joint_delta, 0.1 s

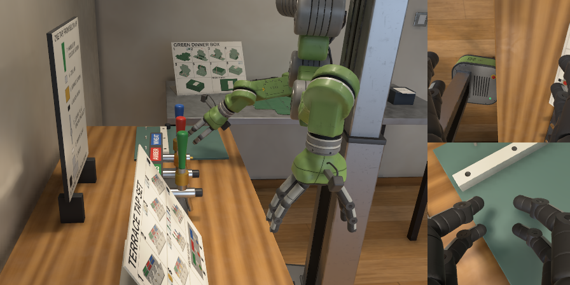R joints -43 -55 61 87 115 87 -47, 401 -104 84, 64 -23 -73, -34 -94 0, 31, tips 18 -23 146, 18 24 147, -18 24 147, -18 -24 147. L joints 85 -21 86 51 113 157 -145, 114 596 209, 0 0 -100, 99 13 0, 126, tips 18 74 147, 18 -74 147, -18 -74 147, -18 74 147. Torso joints 767. Base. Camera 278 1280 648, 4 -92 -39, -100 -6 4

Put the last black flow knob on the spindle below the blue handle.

R691527545470623517336501i500500500m500500500r500500500 L499500500500500500501500
